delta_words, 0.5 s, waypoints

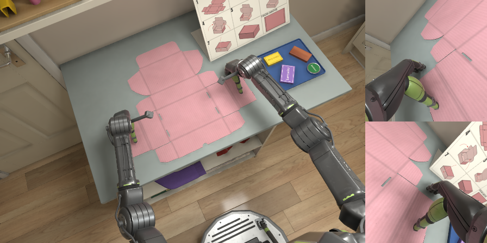R 127 996 584, 12 99 -10, -40 14 91, 96, tips 15 -12 123, 21 106 124, 3 105 125, -13 107 122, -28 104 102. L -302 992 383, 0 99 -15, 40 -14 -91, 96, tips 15 12 123, 21 -106 124, 4 -106 125, -13 -107 122, -28 -104 102. Base. Camera 1867, -8 92 38, 100 9 0

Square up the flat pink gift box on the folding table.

R right 2 down 11 near 2 tipright 1t500500500m500501500 L down 6 tipaway 0 B500499500
